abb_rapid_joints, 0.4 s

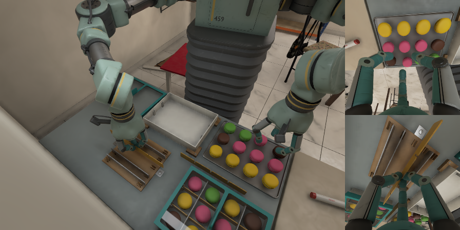R joints 85 27 -96 77 -122 97 33, 582 -162 70, 0 0 -100, -98 20 0, 0, tips 0 -9 146, 6 4 146, -6 4 146. L joints 87 49 -92 118 -127 105 -39, 436 223 119, 0 0 -100, 25 -97 0, 47, tips 0 32 147, 27 -16 147, -28 -16 147. Torso joints 464. Base. Camera 801 77 553, -60 -28 -75, -40 92 -2
T_ROB_R: MoveAbsJ [84.9,26.7,-96.3,76.8,-122.1,96.5,32.8], vmax, fine, tool0;
T_ROB_R: g_MoveTo 0.0;
T_ROB_R: Set_thumb [0.0,-8.7,146.3];
T_ROB_R: Set_index [5.9,4.1,145.9];
T_ROB_R: Set_middle [-5.7,4.2,146.2];
T_ROB_L: MoveAbsJ [87.0,48.8,-92.2,117.8,-127.1,105.0,-39.1], vmax, fine, tool0;
T_ROB_L: g_MoveTo 47.2;
T_ROB_L: Set_thumb [0.0,31.5,147.0];
T_ROB_L: Set_index [27.3,-15.6,146.5];
T_ROB_L: Set_middle [-27.7,-15.6,146.7];
Set_torso [463.7];
Set_base [0.0,0.0,0.0];

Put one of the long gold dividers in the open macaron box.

T_ROB_R: MoveAbsJ [86.2,30.8,-95.8,101.0,-125.6,99.7,47.5], vmax, fine, tool0;
T_ROB_R: Set_thumb [0.0,4.3,139.5];
T_ROB_R: Set_index [-8.0,-5.6,135.8];
T_ROB_R: Set_middle [8.9,-5.4,136.2];
T_ROB_L: g_MoveTo 47.4;
T_ROB_L: Set_thumb [0.0,32.1,146.8];
T_ROB_L: Set_index [27.8,-15.7,146.7];
T_ROB_L: Set_middle [-28.1,-15.7,146.8];
